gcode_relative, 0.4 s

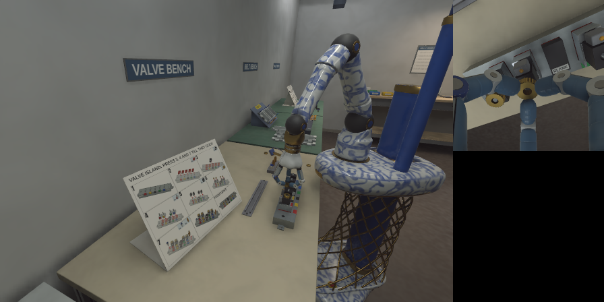R 419 136 113, 0 -1 -100, -100 -9 0, 18, tips 0 -18 132, 14 8 132, -15 8 132. Base. Camera 758 841 565, -12 -92 -38, -99 12 1

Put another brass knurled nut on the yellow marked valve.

G91 G1 X-3.4 Y5.6 Z-2.8 A0.0 B0.0 C0.7 S4.0
